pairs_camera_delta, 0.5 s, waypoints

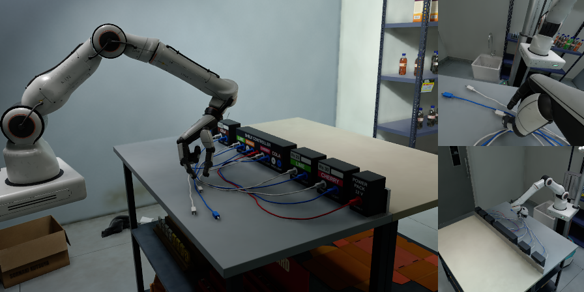R -64 86 1274, 16 98 -9, -97 14 -18, 7, tips 21 46 176, 23 87 178, 8 62 105, -14 57 94, -30 55 85. Base. Camera 492, -4 -96 -28

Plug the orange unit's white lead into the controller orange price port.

position x=+1 y=+33 z=-14 rotation rx=+0.0 ry=-0.2 rz=-0.1 grip=+1 thumb thumb_x=+0 thumb_y=+0 thumb_z=+0 index index_x=+0 index_y=+0 index_z=+0 middle middle_x=+0 middle_y=+0 middle_z=+0 ring ring_x=+0 ring_y=+0 ring_z=+0 little little_x=+1 little_y=+0 little_z=+0 | base forward=+0 left=+0 turn_left=+0.0
